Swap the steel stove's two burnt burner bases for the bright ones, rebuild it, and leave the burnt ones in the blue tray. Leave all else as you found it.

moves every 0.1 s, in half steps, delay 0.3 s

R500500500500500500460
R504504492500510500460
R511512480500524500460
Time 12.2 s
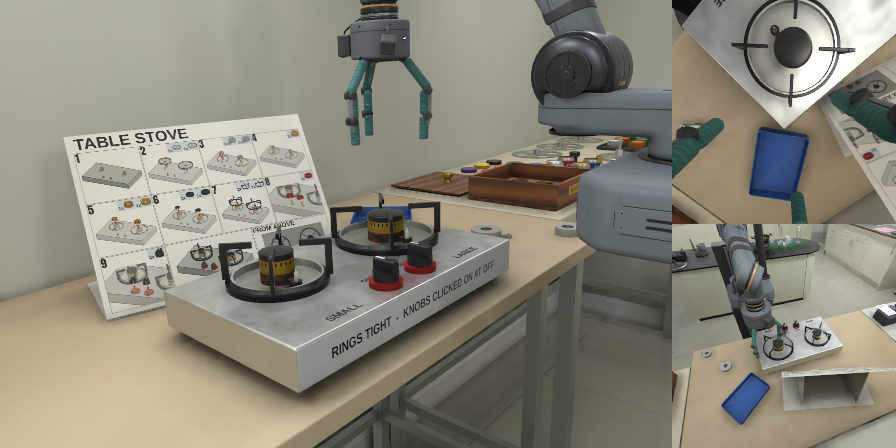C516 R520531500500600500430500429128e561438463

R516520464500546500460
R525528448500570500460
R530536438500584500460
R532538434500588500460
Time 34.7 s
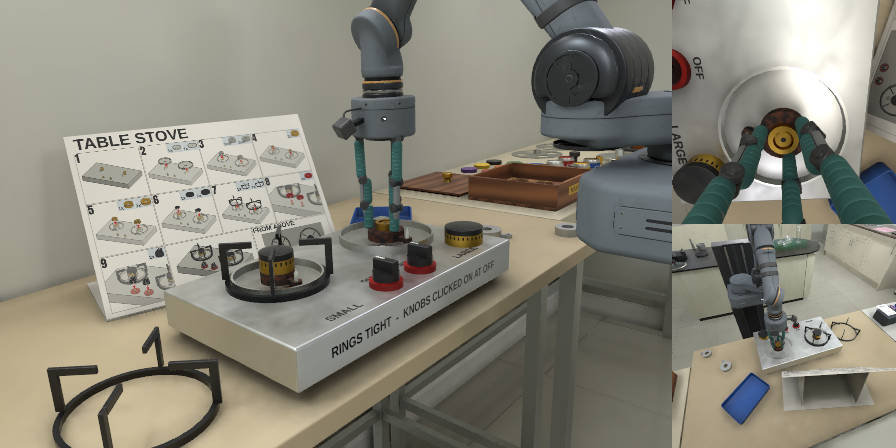C516 R518560474500600500402500518039e546444444

R498500501500612500500
R499500498500614500500
R500500500500614500500
R500500500500604500461
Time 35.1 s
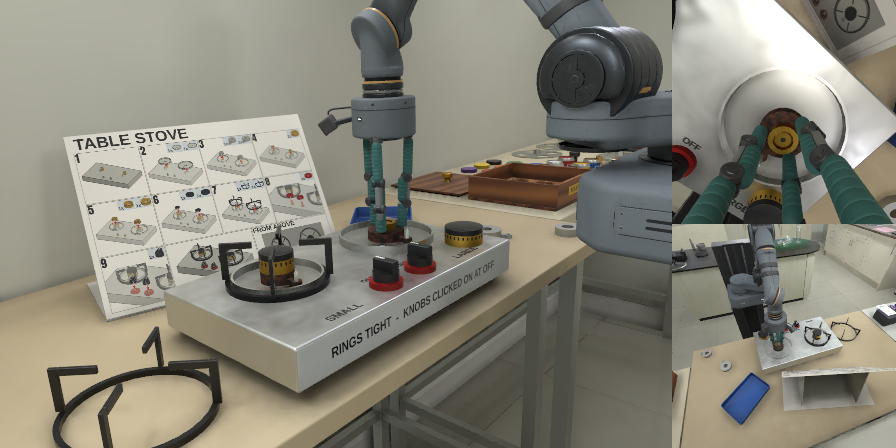C516 R518560474500600500447500585039e546445443

R500500500500568500500
R500500500500532500500
hold
hold
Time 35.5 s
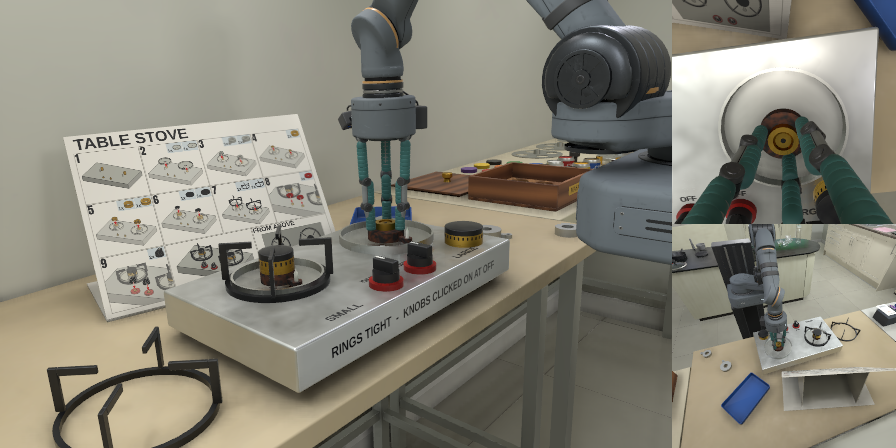C516 R518560474500600500522500598037e546446441

hold
hold
R500498500500454500500
R501498502500408500500
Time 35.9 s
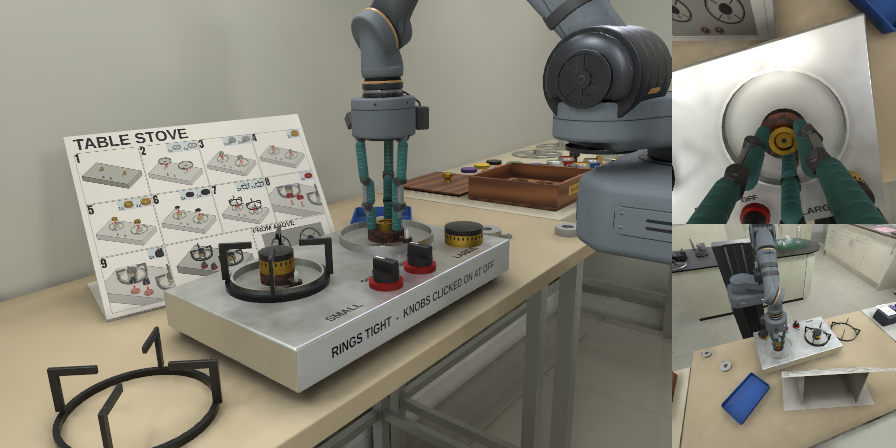C516 R518560474500600500529500596032e546446441

R501498502502390499500
R501498502502388499500
R501498502500388500500
R501498502500388500500
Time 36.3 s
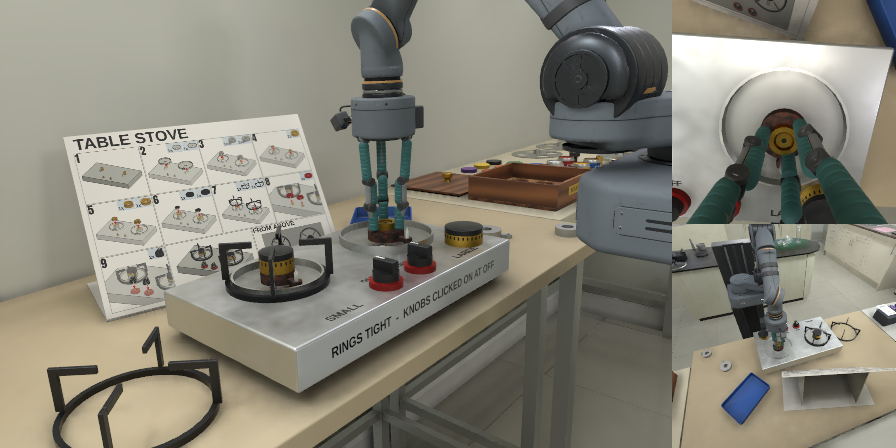C516 R518560474500600500487500599032e546446442

R501498502500388500500e500498500
R501498502501386502500
R501498502501386502500
R501498502500388500500
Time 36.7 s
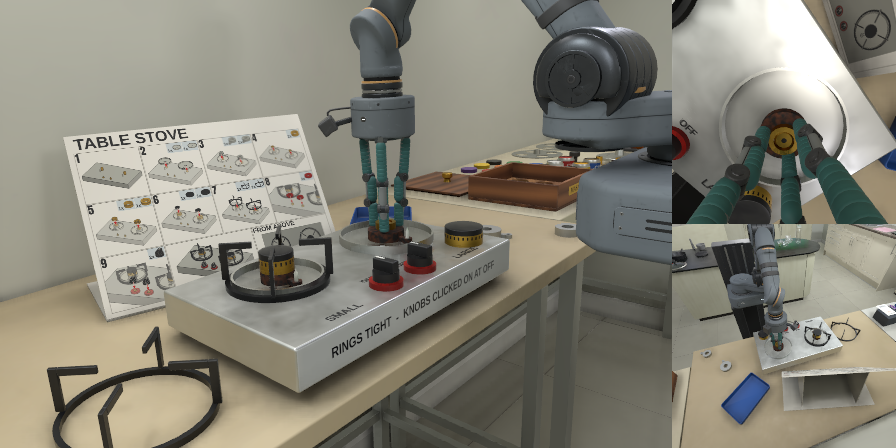C516 R518560474500600500418500557032e546444444

R501498502500388500500
R501498502500388500500
R501498502500388500500
R501498502500386500500
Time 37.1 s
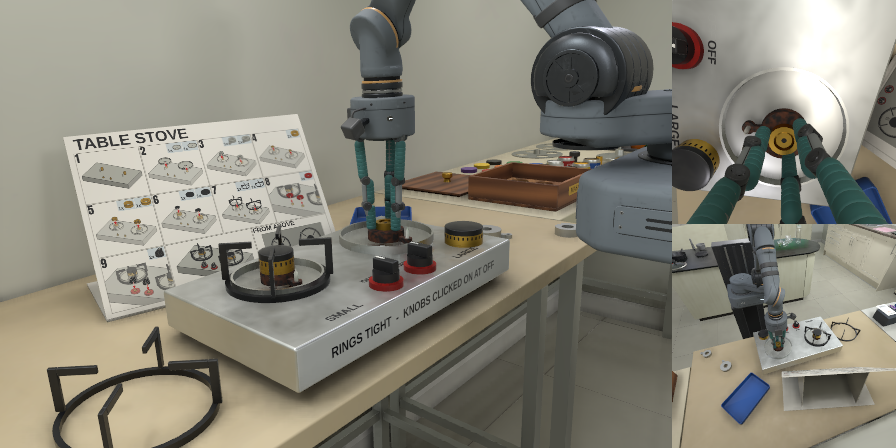C516 R518560474500600500403500477032e546444444

R501498502501386502500
R501498502501386502500
R501498502500388500500
R501498502500388500500
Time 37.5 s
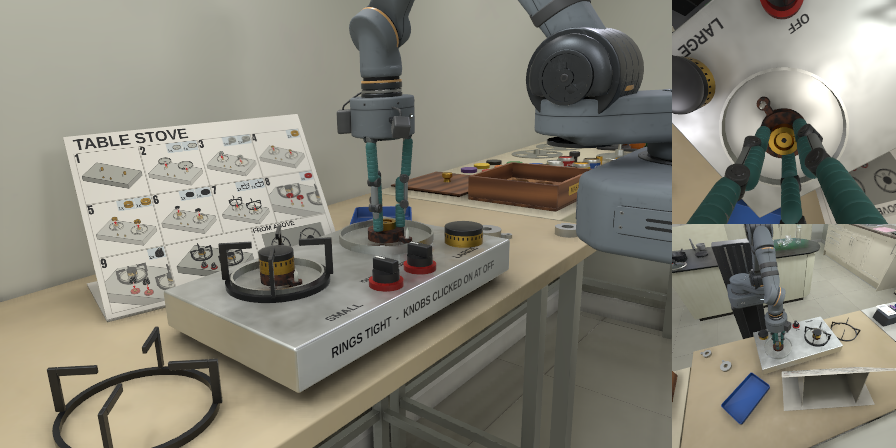C516 R518560474500600500452500413032e546442446

R501498502500388500500
R503498500500386500500
R503498500500386500500
R503498500500388500500
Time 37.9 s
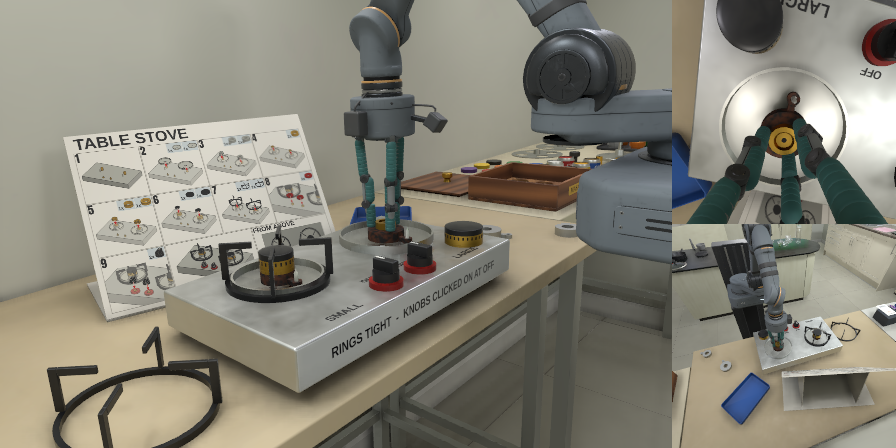C516 R518560474500600500532500405032e546441449

R503498500500388500500e503498505
R503498500500394500510
R503498500500430500507
R503500500500470500500
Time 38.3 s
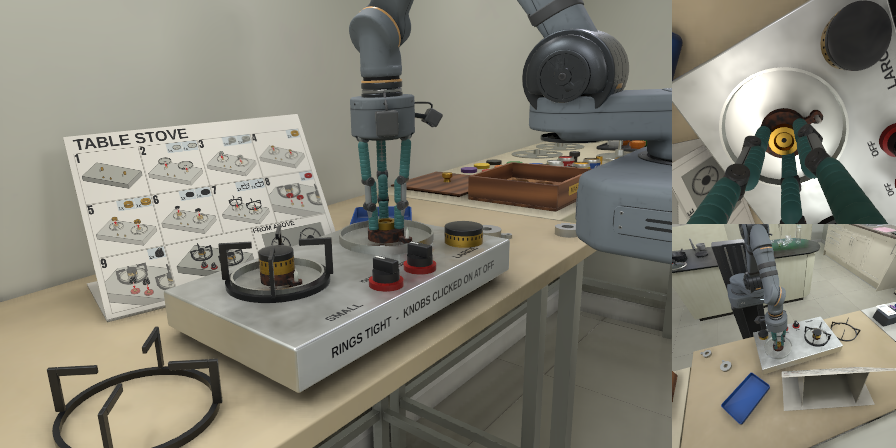C516 R518560474500600500592500460032e547440451

R499500498500492500500
hold
hold
hold
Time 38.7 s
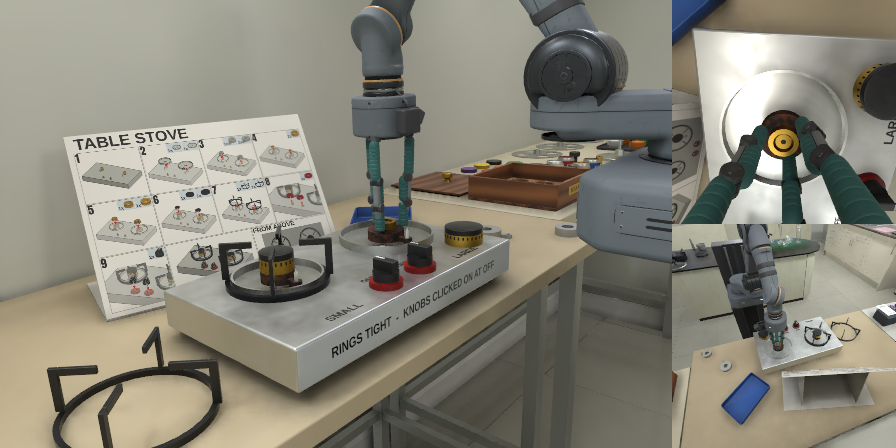C516 R518560474500600500600500502039e548440452

hold
hold
R500500500500546500500
R500500500500592500500
R500500500500610500500
